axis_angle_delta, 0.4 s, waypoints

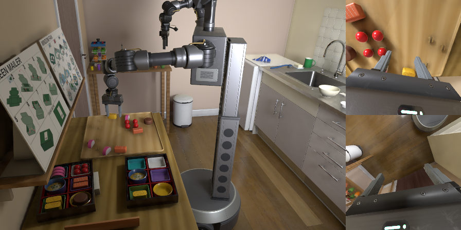R 365 -483 348, 0 0 -100, 0 100 0, 110. L 567 221 80, 0 0 -100, 100 2 0, 62. Base. Camera 79 1567 753, 9 -90 -43, -99 -11 2

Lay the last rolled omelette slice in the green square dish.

right position: 0.0 0.0 0.0
left position: 4.7 -9.6 -0.8; rotation: 0.03 -0.11 -0.99 1.5
base: 0.0 0.0 0.0
